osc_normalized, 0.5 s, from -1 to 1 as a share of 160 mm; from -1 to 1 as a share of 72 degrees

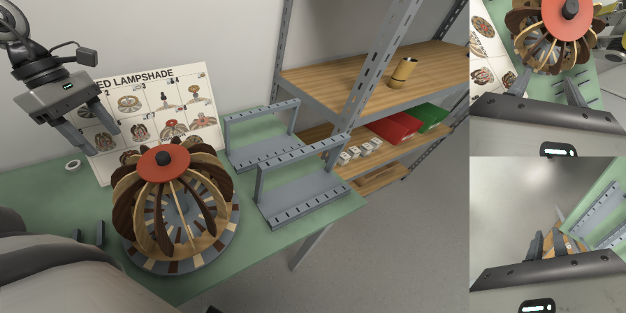R 420 -240 274, 1 0 -100, -13 99 0, 20. L 267 413 239, 1 -35 -94, -95 -30 10, 64. Base. Head 26 46. Camera 113 35 498, 63 30 -72, 43 -90 0

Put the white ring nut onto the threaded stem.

[0.000, 0.000, 0.000, 0.000, 0.000, 0.000, 0.64, -0.210, 0.716, -0.263, 0.126, -0.106, -0.239, -0.17, 0.000, 0.000, 0.000, 0.000, 0.000]
